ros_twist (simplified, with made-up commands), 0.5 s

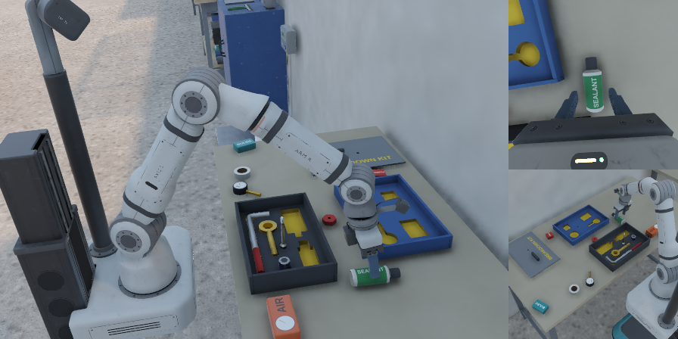R 592 -178 60, 17 -1 -99, -5 -100 0, 58. Base. Camera 255 -990 813, 9 86 -49, 99 -14 -7

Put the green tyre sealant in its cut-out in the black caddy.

twist: {linear: {x: 0.001, y: 0.000, z: -0.018}, angular: {x: 0.00, y: 0.00, z: 0.00}}
gripper: {position: 0.058}
cmd_vel: {linear: {x: 0.000, y: 0.000}, angular: {z: 0.000}}
